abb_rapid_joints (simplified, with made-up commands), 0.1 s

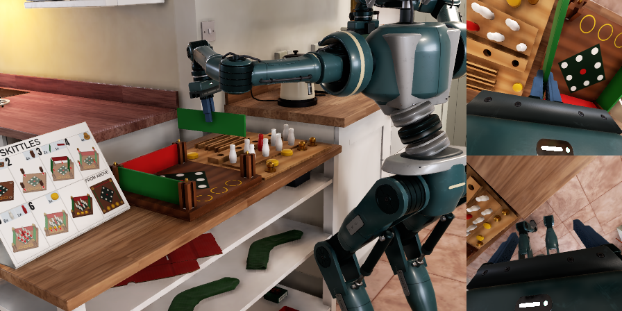R joints 120 41 -93 108 -63 99 -111, 389 -150 1048, 0 0 -100, 0 -100 0, 110. L joints 96 90 -89 100 -84 102 -137, 342 494 913, -11 -7 -99, -53 85 0, 7. Torso joints 306. Base. Camera -1144 1167 1295, 85 -43 -30, -46 -89 -4
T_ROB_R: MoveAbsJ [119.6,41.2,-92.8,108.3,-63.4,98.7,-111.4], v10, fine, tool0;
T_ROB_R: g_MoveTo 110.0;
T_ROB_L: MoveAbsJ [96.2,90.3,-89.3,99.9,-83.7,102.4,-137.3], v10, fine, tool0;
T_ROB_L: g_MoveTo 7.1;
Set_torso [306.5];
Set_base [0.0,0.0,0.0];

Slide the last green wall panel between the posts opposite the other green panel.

T_ROB_L: MoveAbsJ [95.2,95.0,-89.1,102.7,-84.8,102.2,-145.2], v300, fine, tool0;
T_ROB_L: g_MoveTo 0.2;
